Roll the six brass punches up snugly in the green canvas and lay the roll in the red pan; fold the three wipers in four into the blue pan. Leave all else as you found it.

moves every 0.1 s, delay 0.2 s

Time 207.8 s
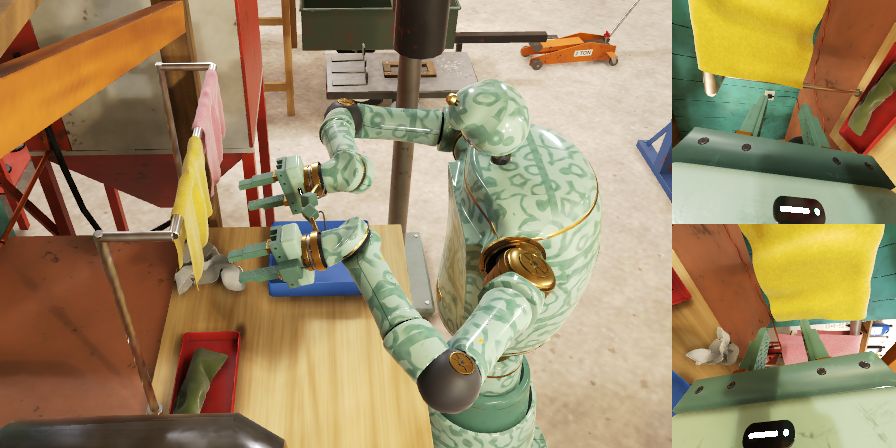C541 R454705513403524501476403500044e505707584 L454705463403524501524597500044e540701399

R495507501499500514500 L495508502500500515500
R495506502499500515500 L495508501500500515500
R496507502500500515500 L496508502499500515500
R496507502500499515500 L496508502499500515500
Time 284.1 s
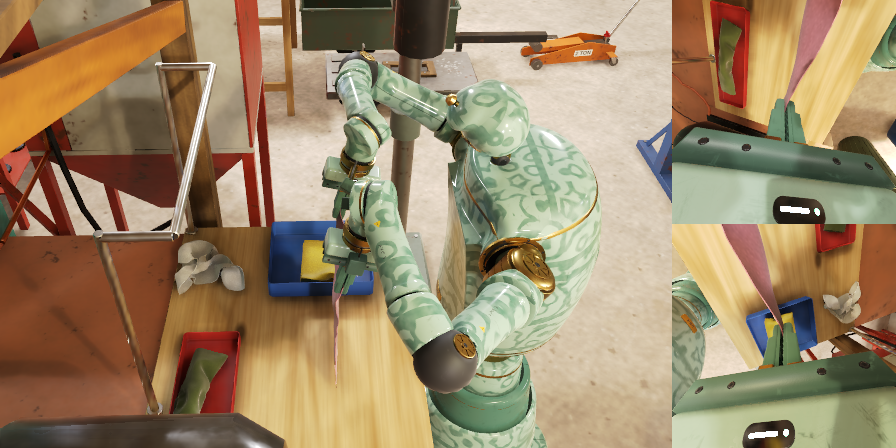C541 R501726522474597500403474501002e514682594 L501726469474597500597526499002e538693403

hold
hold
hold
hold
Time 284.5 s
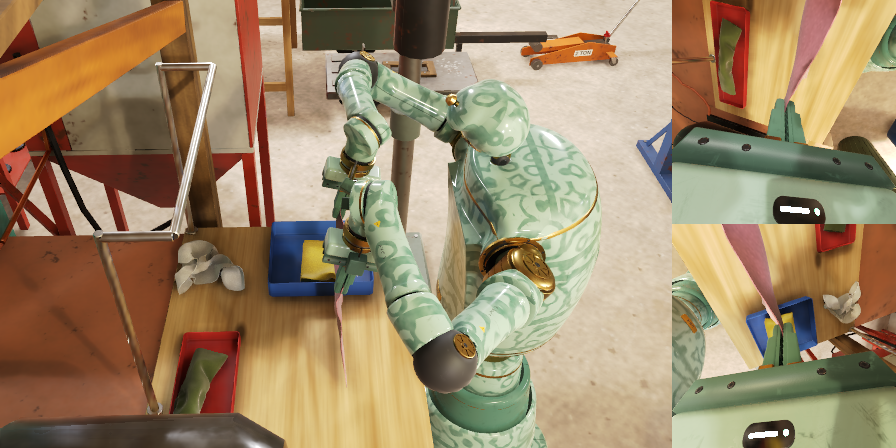C541 R501726522474597500403474501002e514682594 L501726469474597500597526499002e538693403

hold
hold
hold
hold
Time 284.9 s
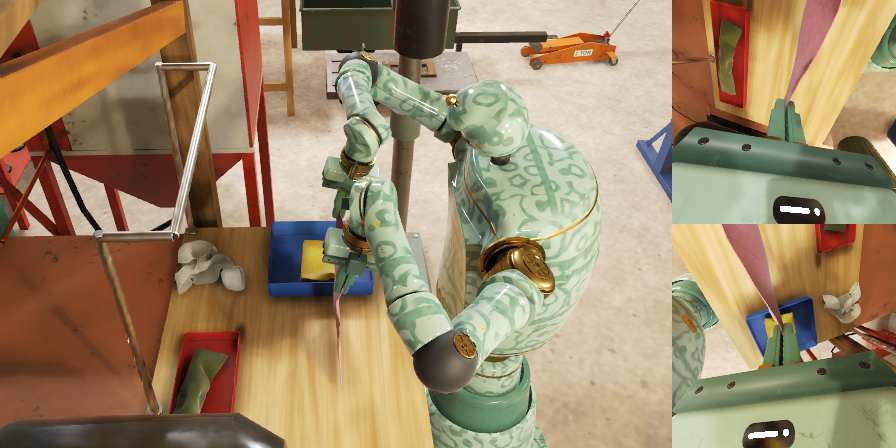C541 R501726522474597500403474501002e514682594 L501726469474597500597526499002e538693403

hold
hold
hold
hold
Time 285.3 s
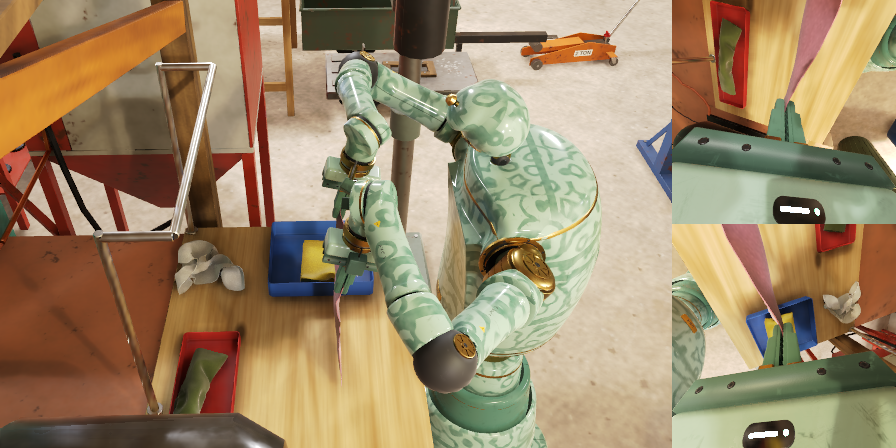C541 R501726522474597500403474501002e514682594 L501726469474597500597526499002e538693403

hold
R497501500 L498501500
R494503500 L494503500
R492505500 L492505500
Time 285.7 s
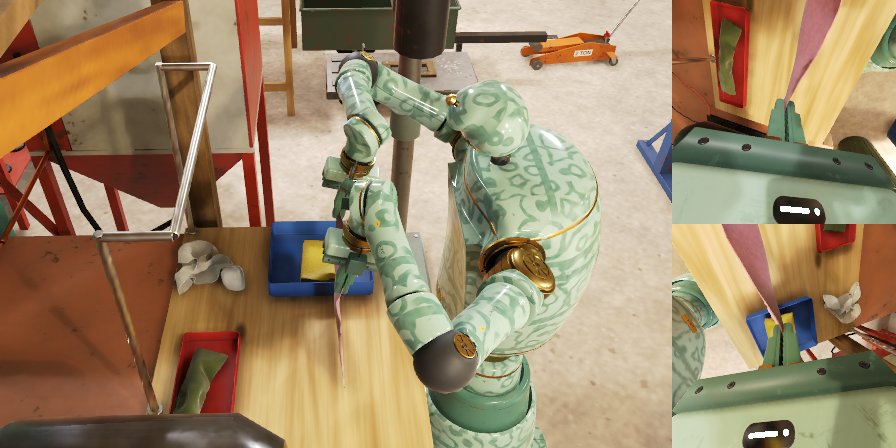C541 R500726521474596500404474501002e513682594 L501726469474596500596526499002e538693403

R491506500 L491506500
R490506500 L490506500
R490507500 L489506500
R488508500 L488507500
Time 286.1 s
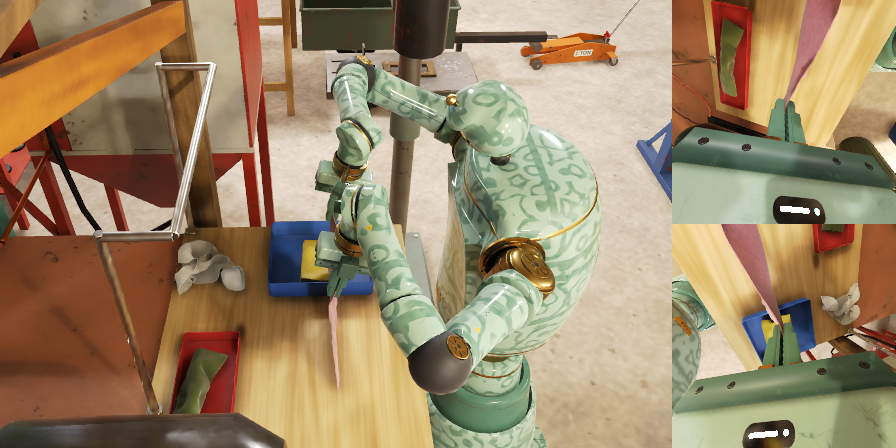C541 R496729521474597500403474501002e512685593 L496729469474597500597526499002e536695403

R486508500500500501500 L487508500500500501500
R485509500500500502500 L485509500500500502500
R484510500500500502500 L484510500500500502500
R483511500500500502500 L483511500500500502500
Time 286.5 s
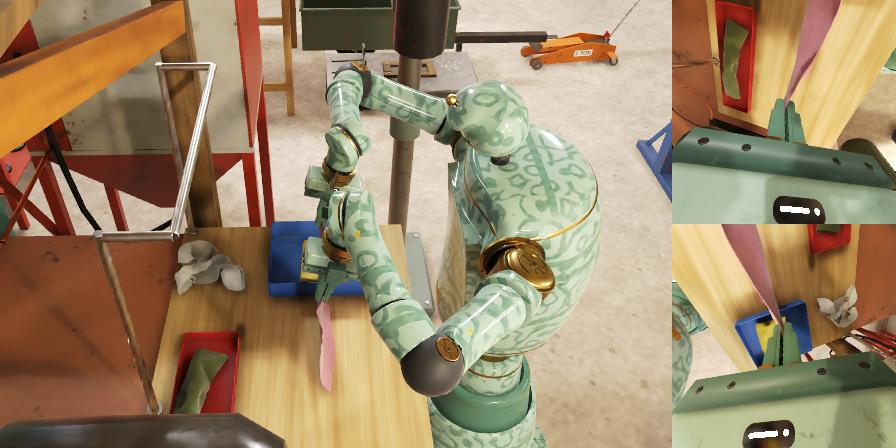C541 R489733521472596500404472501002e510690593 L489733469473596500596527499002e533698404

R482512501500500502500 L482512500500500502500
R482513501500500502500 L482513500500500502500
R482514500e495518498 L482514500500500502500
R481515500500500502500e495520498 L481515500
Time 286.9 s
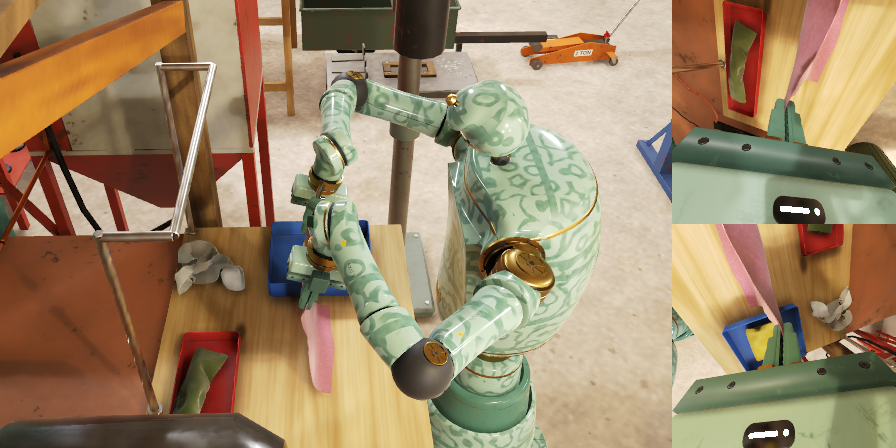C541 R482738522471596500404471500002e508696593 L482738469471596500596529499002e530703406

R479516500e495521496 L479516499500500502500
R478517500500500502500e496520497 L478517500
R478518500 L478518500500500502500
R478518500500500502500 L478518500
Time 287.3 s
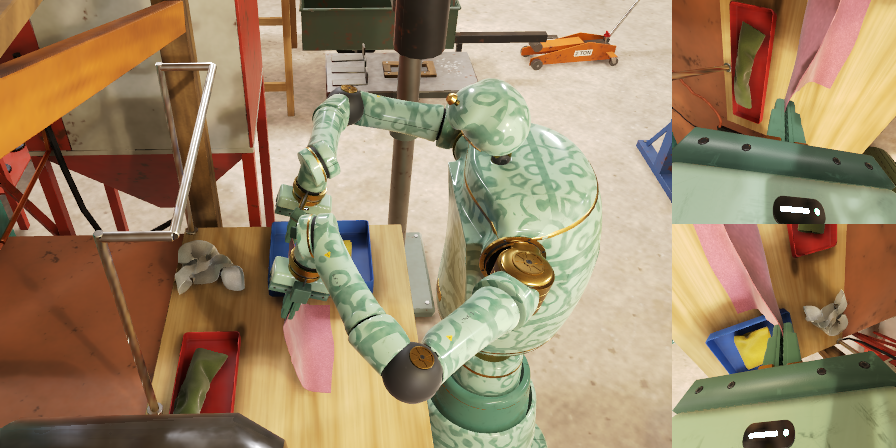C541 R472745522469595501405469500002e506705591 L472746469469595500595531499002e527709408

R478519500 L478518500500500502500
R479519499499500502500 L478518500500500503500
R480519500499500502500 L479519500
R482518500500500502500 L482518500500500502500
